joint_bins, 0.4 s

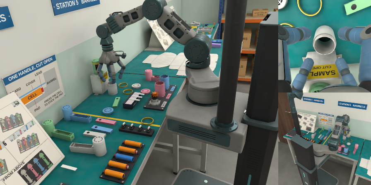R joints 58 -70 40 78 0 63 -39, 603 -48 99, -1 0 -100, 64 77 -1, 71, tips 0 -45 157, 45 0 157, 0 45 157, -45 0 157. Torso joints 572. Base. Camera -200 849 592, 51 -73 -45, -84 -54 -8

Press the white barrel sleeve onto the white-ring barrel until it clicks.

128 127 132 130 128 122 128 112 128 128 128 128 128 128 128 128 128 128 128 128 128 128 128 128
